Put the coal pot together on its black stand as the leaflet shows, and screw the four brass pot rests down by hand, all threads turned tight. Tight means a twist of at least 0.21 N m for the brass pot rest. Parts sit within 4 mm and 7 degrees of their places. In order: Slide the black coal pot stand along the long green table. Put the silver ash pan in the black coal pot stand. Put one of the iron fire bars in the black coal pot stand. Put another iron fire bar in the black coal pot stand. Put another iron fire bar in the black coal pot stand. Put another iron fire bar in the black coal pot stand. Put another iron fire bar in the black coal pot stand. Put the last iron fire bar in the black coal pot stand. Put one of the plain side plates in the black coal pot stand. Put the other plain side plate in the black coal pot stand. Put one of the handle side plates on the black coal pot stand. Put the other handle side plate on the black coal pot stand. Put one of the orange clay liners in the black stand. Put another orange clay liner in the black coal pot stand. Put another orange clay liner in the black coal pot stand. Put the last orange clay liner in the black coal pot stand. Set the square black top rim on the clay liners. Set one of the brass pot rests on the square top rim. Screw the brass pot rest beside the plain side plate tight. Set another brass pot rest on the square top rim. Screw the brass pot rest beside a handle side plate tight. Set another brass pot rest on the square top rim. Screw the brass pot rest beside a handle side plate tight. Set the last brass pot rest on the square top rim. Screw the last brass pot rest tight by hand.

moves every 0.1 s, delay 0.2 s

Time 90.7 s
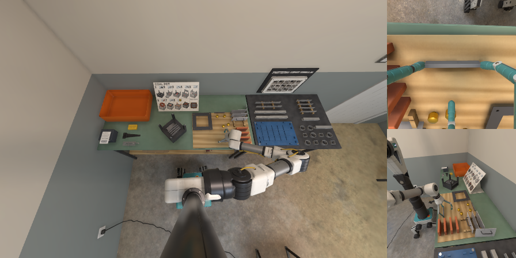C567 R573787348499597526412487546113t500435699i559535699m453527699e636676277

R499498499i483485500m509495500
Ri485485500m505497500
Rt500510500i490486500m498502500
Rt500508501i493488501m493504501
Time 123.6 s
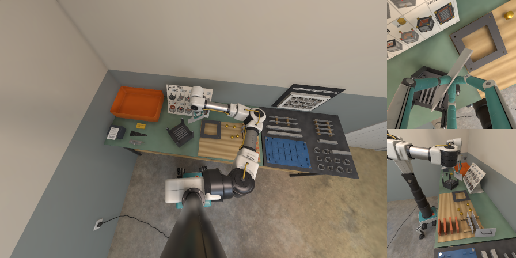C567 R499732374501600499545499411000t500494699i503504699m495503698e579666339

R421503494501490501500e431500513
R426510495501491500500
R435515495501492500500
R453518496
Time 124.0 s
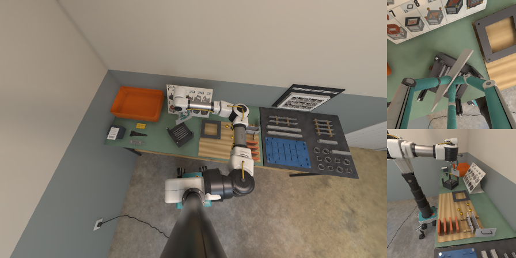C567 R474733373501600499555499416000t500494699i503504699m495503698e557666344

R472517497500497501500
R487511498
R495505499501499501500
hold
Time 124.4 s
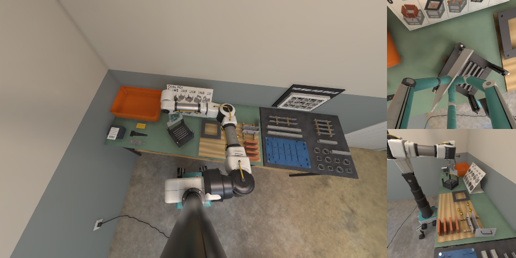C567 R460739372502600499559498420000t500494699i503504699m495503698e546669344

hold
hold
hold
hold
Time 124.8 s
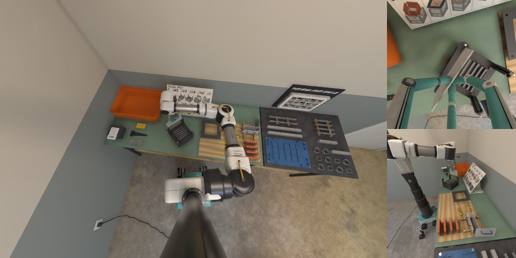C567 R459740372501600500560499420000t500494699i503504699m495503698e546669344

R500499498
R500500498
hold
hold
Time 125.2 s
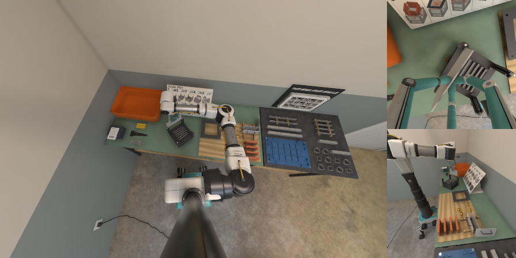C567 R459740372501600500560499420000t500494699i503504699m495503698e546670344

hold
hold
R499500499499499499500
R498501499499498499500
R498503499499497499500
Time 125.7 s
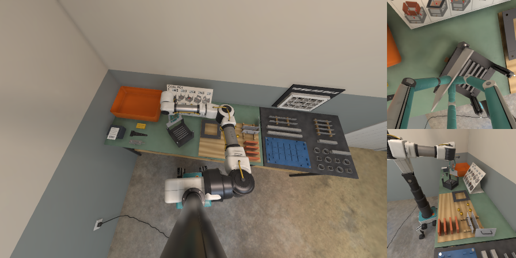C567 R459741372501600500560499420000t500494699i503504699m495503698e546670344

R498504499
R499505498
R499506498
R499506498
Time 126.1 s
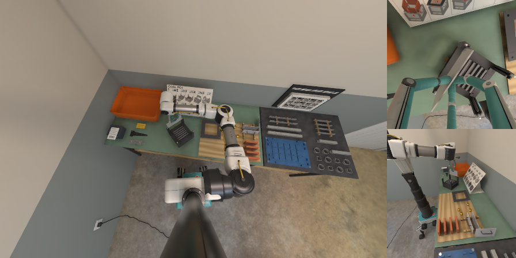C567 R459742372502600499562498422000t500494699i503504699m495503698e545670343

R499505499
R499503499
R499501499
hold
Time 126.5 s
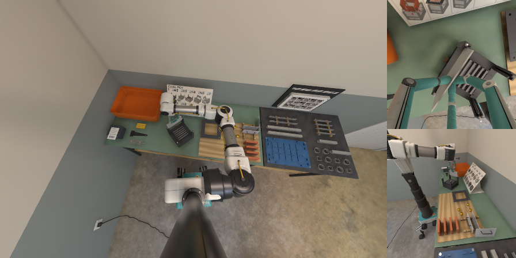C567 R459745372502600499562498422000t500494699i503504699m495503698e545672343

R499499499
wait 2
R499504499
R499510499
R499521499
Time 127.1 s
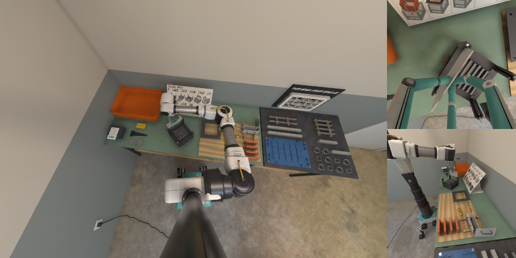C567 R459745372502600499562498422000t500494699i503504699m495503698e545672343

R499530499
R500535498
R500533498
R499526498
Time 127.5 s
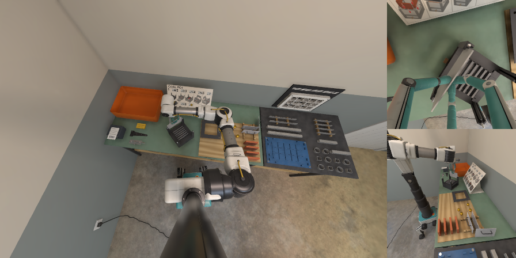C567 R459753372502600499562498422000t500494699i503504699m495503698e544677342

R499518499
R499510499
hold
hold
